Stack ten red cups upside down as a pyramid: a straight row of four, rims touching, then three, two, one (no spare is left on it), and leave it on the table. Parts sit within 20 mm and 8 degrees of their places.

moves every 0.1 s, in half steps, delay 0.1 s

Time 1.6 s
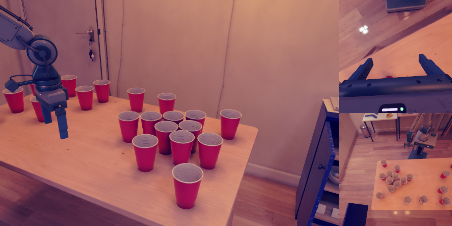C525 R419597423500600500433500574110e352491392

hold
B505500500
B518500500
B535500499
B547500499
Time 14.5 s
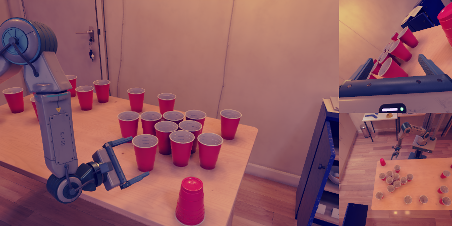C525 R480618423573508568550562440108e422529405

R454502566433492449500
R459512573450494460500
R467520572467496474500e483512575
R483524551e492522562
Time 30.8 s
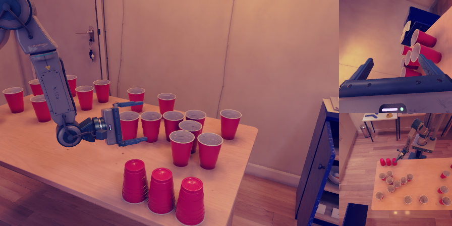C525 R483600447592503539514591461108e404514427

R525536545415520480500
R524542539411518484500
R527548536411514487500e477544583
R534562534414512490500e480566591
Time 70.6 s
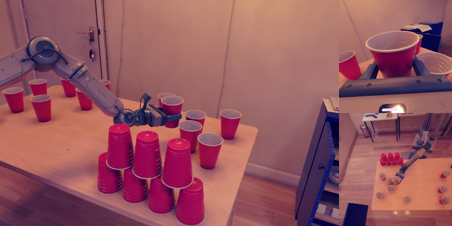C525 R510617505582511556555507417073e397553470

R493396449562494532500
R493400449570492538500
R494404445573490544500
R494408442573488547500
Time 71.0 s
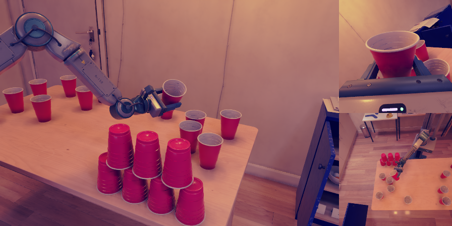C525 R508596495578503562551554433073e401533455

R494412439572488548500
R495418438571488550500
R495422432568486553500
R494424427567484554500
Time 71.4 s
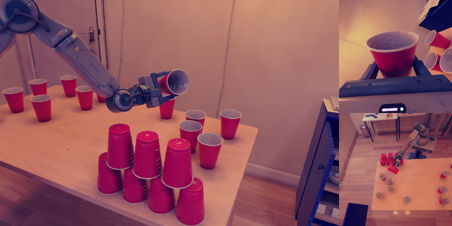C525 R507578482573495568528593477073e403519437

R495430422565482556500
R495438420563482556500
R495446414561482558500
R493452410560482559500
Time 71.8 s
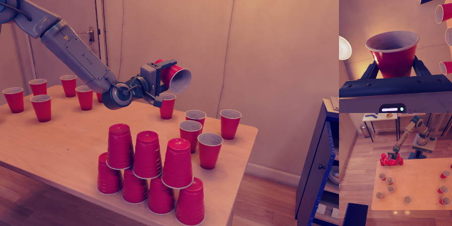C525 R506564465568491573488596524073e402510419

R492462404559482561500
R492472401557480562500
R492486398556480564500
R492500398555482565500
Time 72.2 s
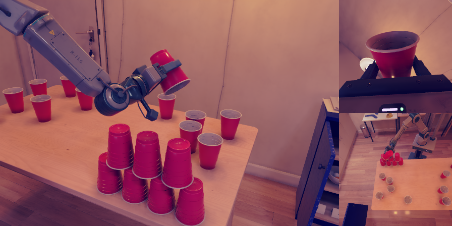C525 R504556445563488577446564555073e400506405

R490516397552482563500
R492532396547484556500
R492554401535488543500
R492568417522492529500
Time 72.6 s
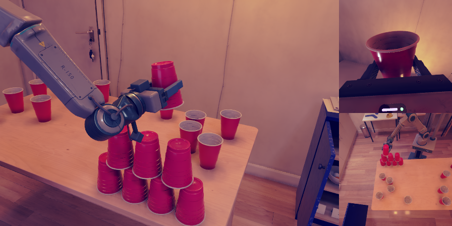C525 R502561423560486579422513561073e403508392

R494560448511496515500
R498544475505500507500
R499522492
R500508497500500500500
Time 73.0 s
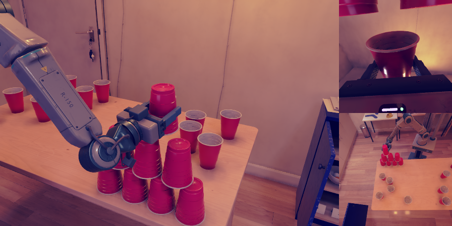C525 R501572413560486579420500560073e409515385

hold
hold
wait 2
R500514500
R500528500
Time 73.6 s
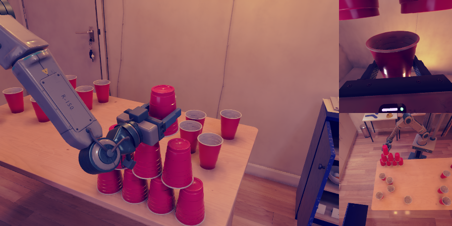C525 R501573413559486579420500560073e410515385

R502532501
R500528500
R499520502
R500516500
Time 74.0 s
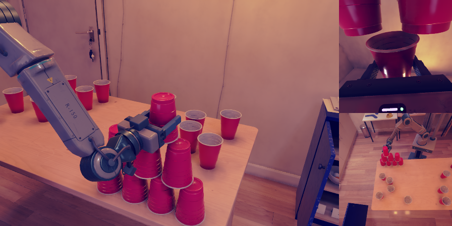C525 R501578413559486579420500560073e413519384

R500510500
R500504500500500500512
hold
hold
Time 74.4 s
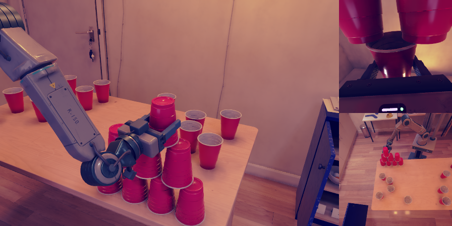C525 R501581413559486579420500560081e414520384

hold
R500498500
R498484496498500499500
R495468493497502497500
R495446496492506494500
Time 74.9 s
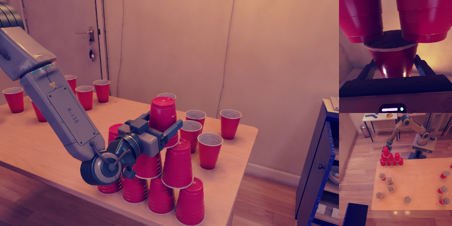C525 R501580413559486579420500560085e413519384

R499428504483512489500
R502422523467520477500
R505428541453526468508
R508446562443528462500
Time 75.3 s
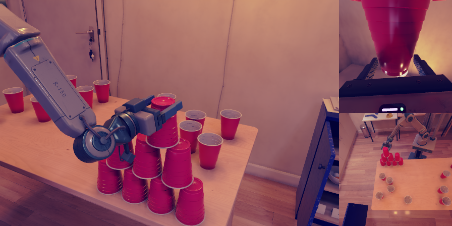C525 R501566414565490575426516566085e404509389

R507468572434528460509
R503494579427526459500
R499514581423524458508
R499532581420520461500
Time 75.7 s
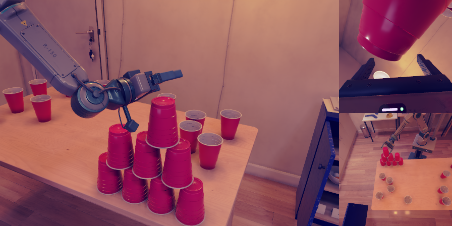C525 R502559428577502563451564559102e391499401

R499544578418516464500
R497556574415512467500
R498566570415508470500
R501570567414504471500
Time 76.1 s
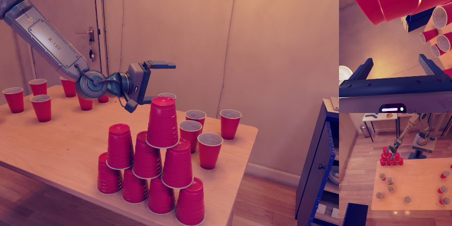C525 R502567445586514549477597513110e387499414

R504574564413500473500
R502578562411494474500
R502580559412490477500
R503580555412488477500
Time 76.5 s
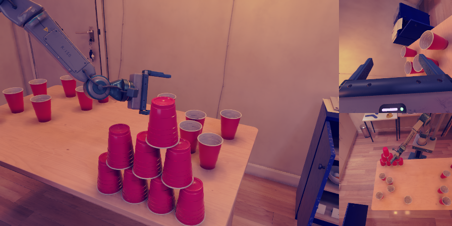C525 R502583458590524538497588452110e389505433

R504582554413484479500
R506586555415480480500
R509590555418480480500
R513598556429480482500
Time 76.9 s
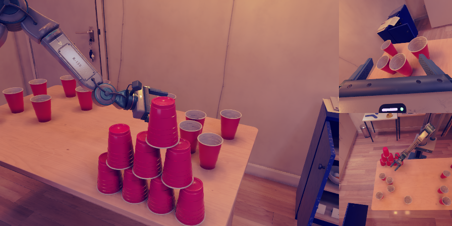C525 R503600470590532530516542410110e387520456

R519600555446484486500
R522582539470490492500
R518554526488496495500
R509526511
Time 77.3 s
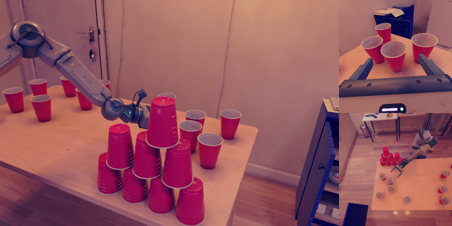C525 R507620481590535528529501404110e386543473

R503510503500500500500
hold
hold
R519518506
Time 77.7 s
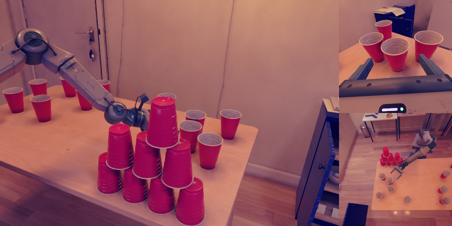C525 R508623482590534528530500404110e387548475

R541536511
R558550515
R562552516
R559550517
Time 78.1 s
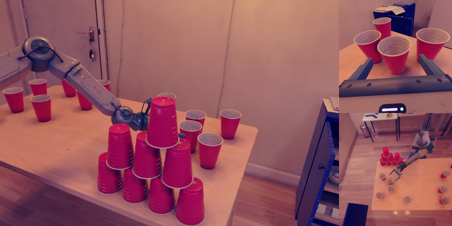C525 R515629484590534528530500404110e393556474

R554546514
R541534514
R529524509500500500488
R517514504
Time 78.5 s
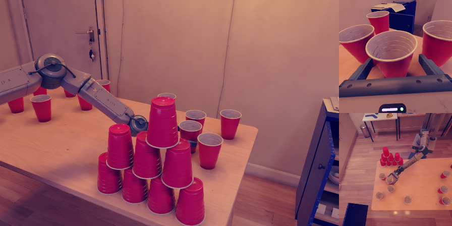C525 R527639488590534528530500404110e401569471

R509506502501500498473
hold
hold
hold
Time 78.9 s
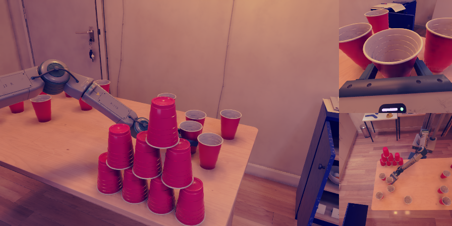C525 R529641488590534528529500404076e403572471

R500498500
R496486499e502476494
R490466494e497454495
R479432485503498500500e484430500
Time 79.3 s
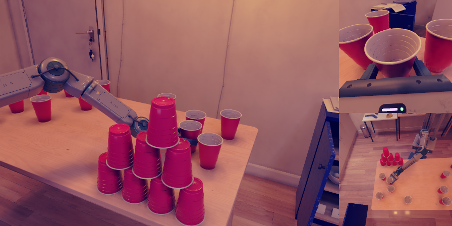C525 R528639488590534528529500404073e403571470

R467406480507498501500e474404496
R460390473523502501500e474382481
R455390470543504502500
R455396467564506508500
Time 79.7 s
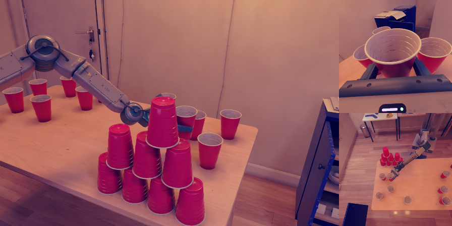C525 R521619484590530531529511405073e398552469

R456402468578508514500
R459406468584506519500
R461410469585502520500
R460412466586500523500
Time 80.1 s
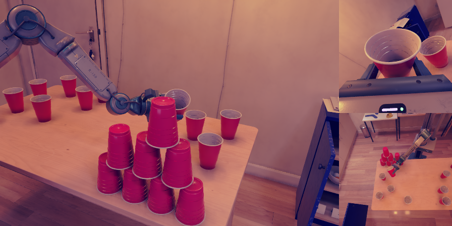C525 R512599477589519541521562425073e397528455

R459414468586498526500
R459414465584494527500
R460416461584490527500
R461420456585486530500
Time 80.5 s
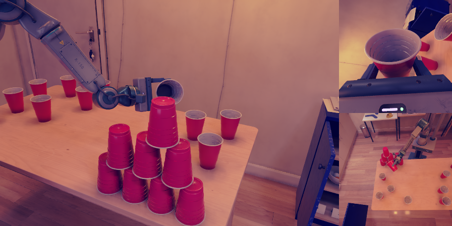C525 R503581470586507551507597475073e396512436

R461424453582482533500
R460428448581480535500
R461432441579476536500
R462442433575472538500
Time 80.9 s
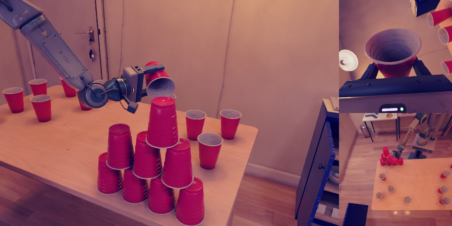C525 R494566460579493561483593533073e392503419

R463450429574470540500
R464464425573468541500
R464480422571464543500
R465504415567462544500
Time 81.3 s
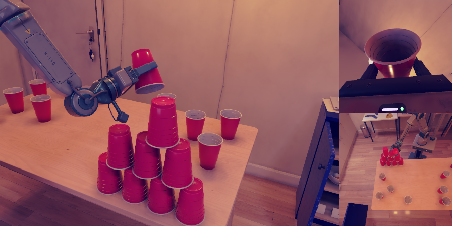C525 R486556445569480569450555566073e391499406

R466524413563462543500
R469550419553466537500
R473570430539472528500
R482568453523484517500
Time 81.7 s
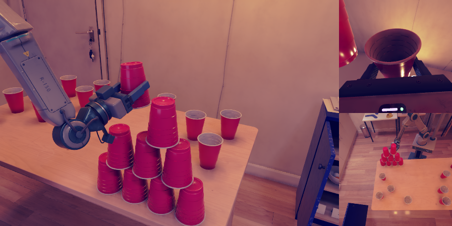C525 R479563428559468574424509564073e399505395

R492550475509492508500
R498526493
R500510497
hold
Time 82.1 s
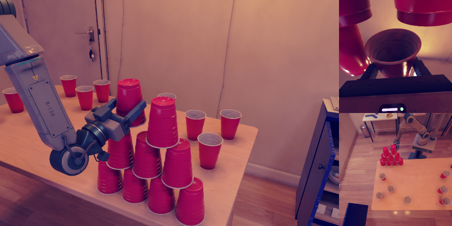C525 R477572424556466575420500560073e408512390

hold
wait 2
R503514500
R504528498
R507534498e522526487
